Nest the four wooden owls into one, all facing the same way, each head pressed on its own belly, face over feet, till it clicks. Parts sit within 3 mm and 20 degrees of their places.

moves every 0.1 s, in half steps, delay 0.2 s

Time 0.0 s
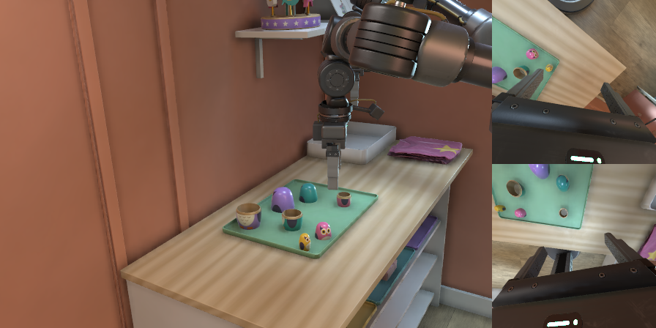C520 R575584596500600500522500597110e622505634 L544602494500600500478500403110e553525436

hold
B500500496
B501500486
B503500473
R501500504 L501500504 B504500459
L500500506 B504500448
R502500505 B505500439
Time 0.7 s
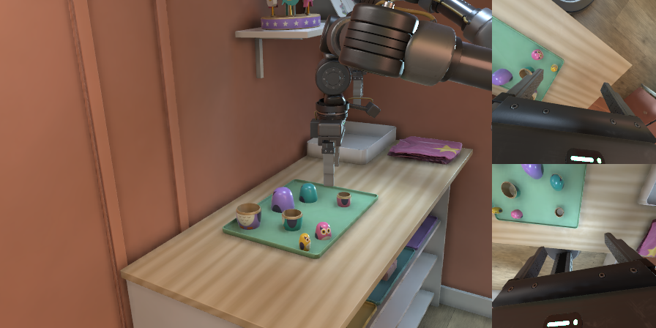C520 R582584603500600500530500596110e631505638 L542602504500600500470500404110e548525445

B506500432
R503500501 B506500427
B506500425
L501500502 B507500426
B507500429
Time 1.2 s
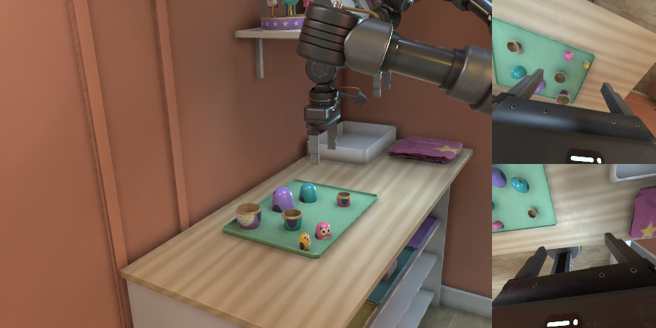C520 R605584623500600500551500586110e657505645 L544602536500600500449500414110e537525473

B506500435
B504500443
B504500454
L499498494 B503500467
R497498498 B502500480
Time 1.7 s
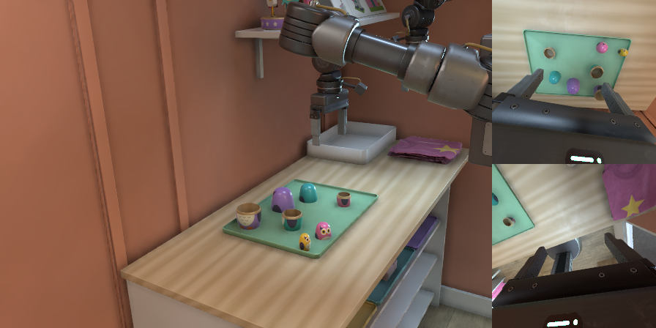C520 R636584638500600500571500570110e696505645 L555602570500600500429500430110e531525515

B501500492
R495498496 L497500498
hold
hold
hold
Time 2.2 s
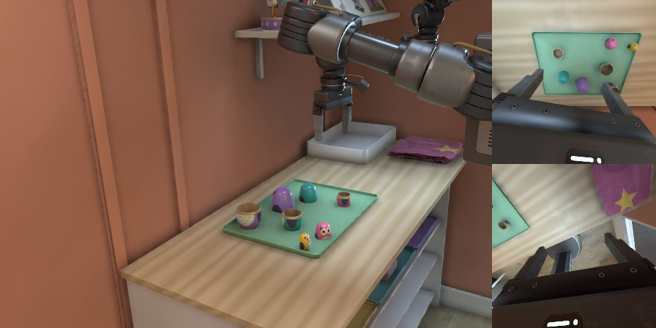C520 R639584639500600500574500568110e700505645 L556602574500600500426500432110e531525520

L498500499
L485504497500502500500e499492492
L467510494500506500500e497482483
L439516488500510500500e495472472
L412524481500516500500e492470463
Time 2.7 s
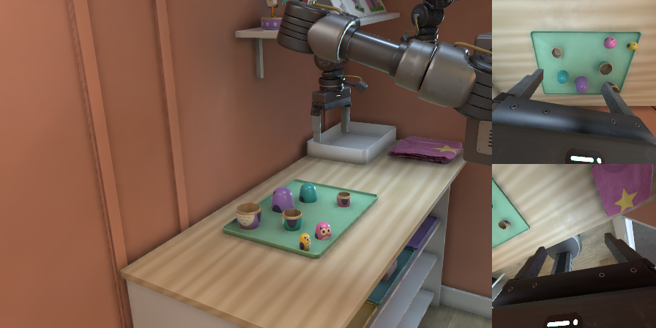C520 R639584639500600500574500568110e700505645 L554603574500600500426500433110e531524519

L387534473500524500500e481490454
L375542462500532500460e472512450
L385550444502544501460e466524441
L417556428502558501460e466524434
L479558409502574501460e469520426
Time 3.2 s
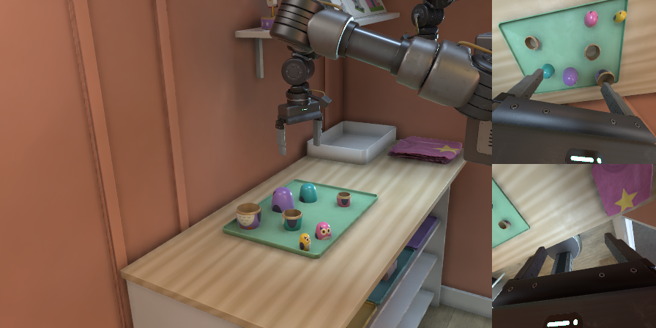C520 R639584639500600500574500568110e700505645 L530611567500600500414500449110e527521510

L536560395500586500460
L555570389500594500461
L536578388500598500500e471558417
L509574388500598500500e473566404
L489564389500592500500e480566394
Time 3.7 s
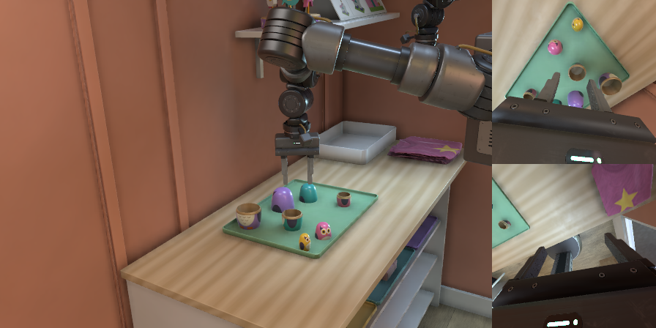C520 R640584639500600500574500568110e700505645 L530629540500600500403500524038e518530488

L494560417500566500500e489554426
L505562449500538500500e494554461
L510556480e495552486
L505544496500506500500e496544495
L500526500
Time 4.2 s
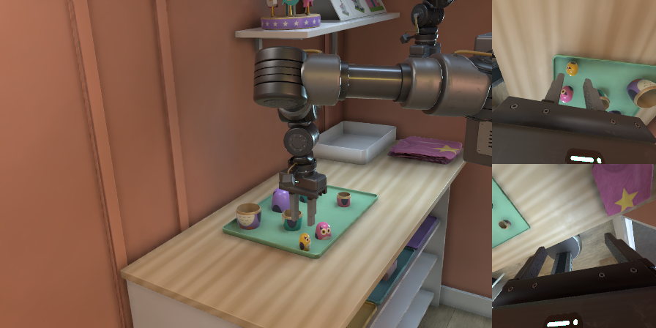C520 R639584639500600500574500568110e700505645 L530645522500600500426500568038e515545472

hold
L501500498
hold
hold
hold
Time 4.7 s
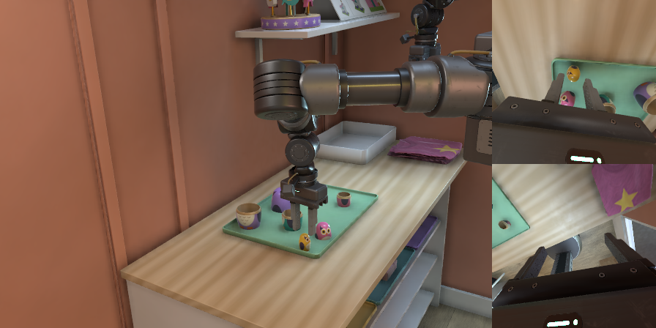C520 R639584639500600500574500568110e700505645 L530648522500600500427500568038e515548472

L500508500
L500514500
L501522498
L500524500
L500518500
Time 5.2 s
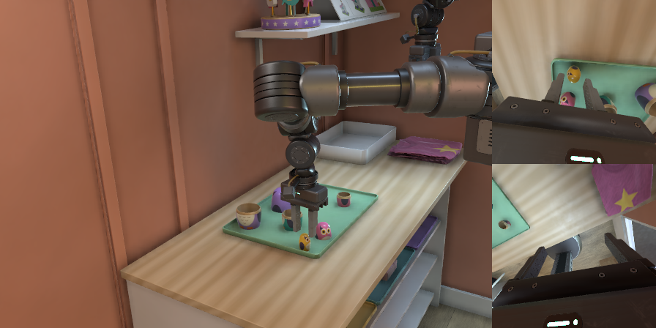C520 R639584639500600500574500568110e700505645 L530650522500600500427500568038e514550472

L500510500
hold
hold
hold
L500500500500500500475
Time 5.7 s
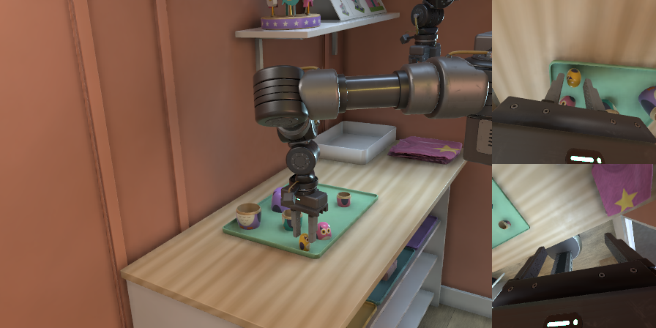C520 R639584639500600500574500568110e700505645 L530653522500600500427500568038e514551473

hold
hold
hold
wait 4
L502484501500498500500
L505468506
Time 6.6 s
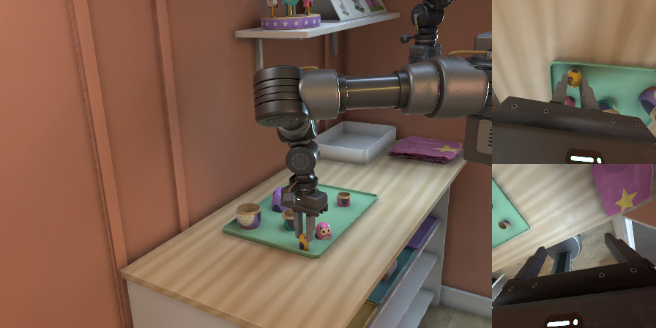C520 R639584639500600500574500568110e700505645 L530653522500600500427500568023e514551473

L514442522500494500500
L522428541500488500500
L537434566499482502500e506454571
L550454585497476500500e509464597
L558478601498472499500e516482618
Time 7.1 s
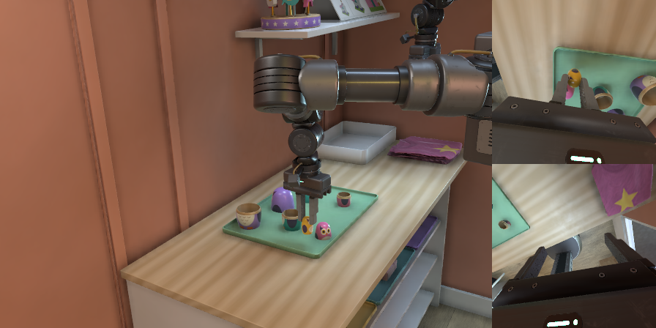C520 R639584639500600500574500568110e700505645 L533642528500600501423499564023e515546475

L563492612501468498500e524496624
L566500614500468500500e532504627
L568500615500468500500e544506628
L568500615500468500500e550506619
L566500614502468501500e555508611
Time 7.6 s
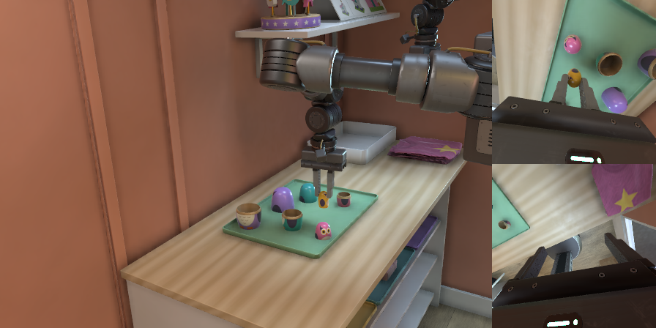C520 R639584639500600500574500568110e700505645 L550637557500600499408500540023e522542510

L562502606502470501500e558512601
L555506594503472500500e555514584
L544516576501478498500
L531522557501484498500
L518520533
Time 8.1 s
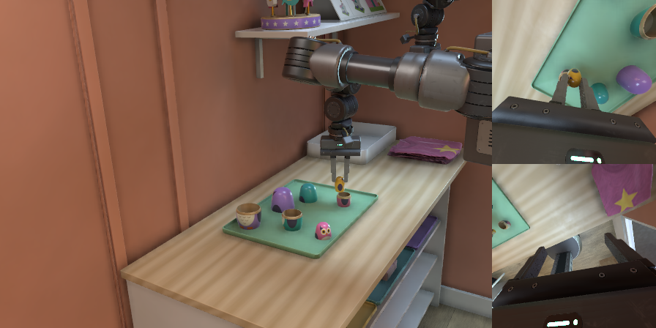C520 R639584639500600500574500568110e700505645 L564639582500600500401500516023e536545534

L508516513502496501500
L502508504
hold
hold
hold
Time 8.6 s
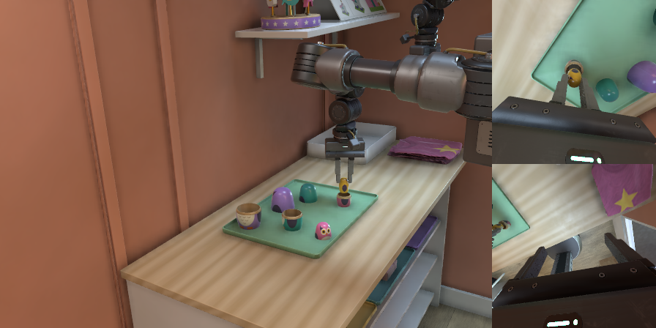C520 R639584639500600500574500568110e700505645 L567642586500600500401500512023e539548538

L500514497
L500526497
L500538497
L500540500
L501534498
L500522500
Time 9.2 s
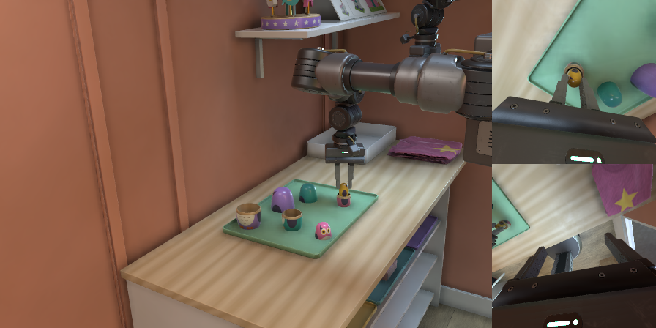C520 R639584639500600500574500568110e700505645 L567648586500600500401500512023e539551539

L500510500
L500506500500500500512
hold
hold
hold
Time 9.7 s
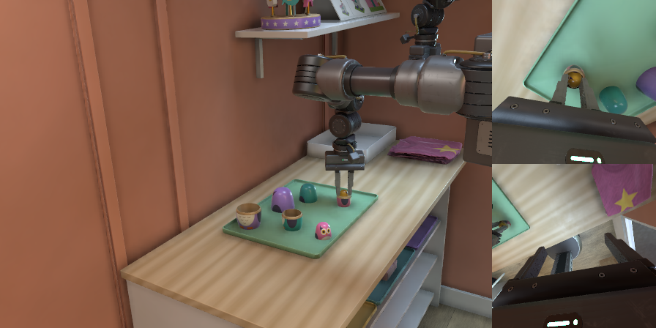C520 R639584639500600500574500568110e700505645 L567652586500600500401500512023e540555539

hold
hold
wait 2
L495486489500508500500
L490472476500516500500
L480460456500530500500
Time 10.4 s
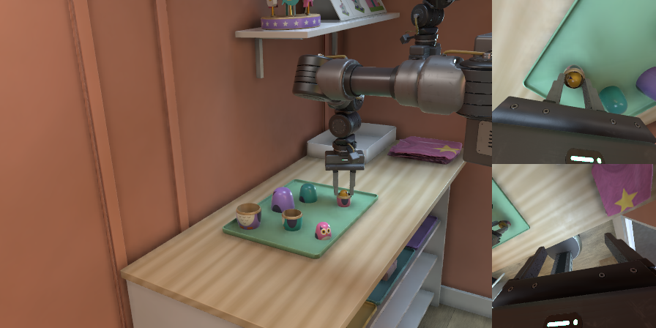C520 R639584639500600500574500568110e700505645 L567652586500600500401500512035e539555539

L470460436500544500500e459454448
L457472412500560500500e450456429
L449488397500572500518
L445500384498578499500
L444500383498580499500
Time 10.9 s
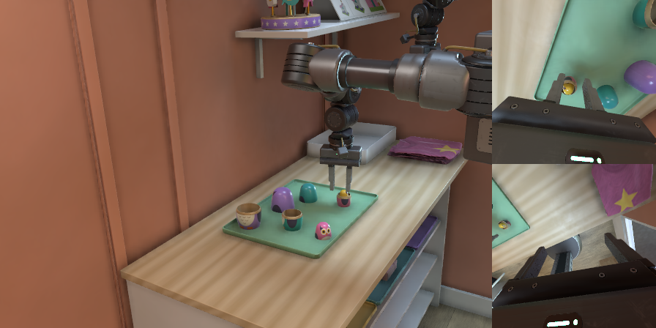C520 R639584639500600500574500568110e700504645 L560644571499600500411499547035e528546524

L448502391500576500500
L454506403500568500500
L464516423500554500500e478502425
L474524444500540500500e486504448
L483522468499524502500e493512473
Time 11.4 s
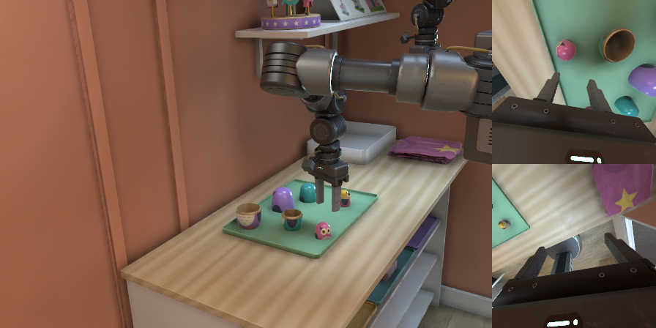C520 R639584639500600500574500568110e700505645 L547645544500600501456500590053e518544499

L492514487499510502500e497512490
L498510496e498504499
L500502500500500500500
hold
hold
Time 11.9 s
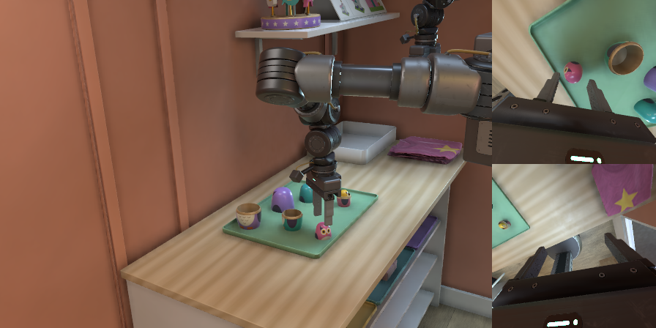C520 R639584639500600500574500568110e700505645 L544649538500600500470500595053e517545495

hold
L500512500
L501526498
L500540497
L500542497
L501530498
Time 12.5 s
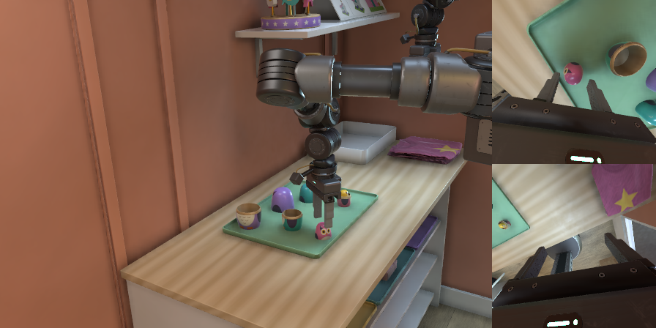C520 R639584639500600500574500568110e700505645 L544652538500600500470500595053e517549496

L502514501
hold
L500500500
L500500500500500500475
hold
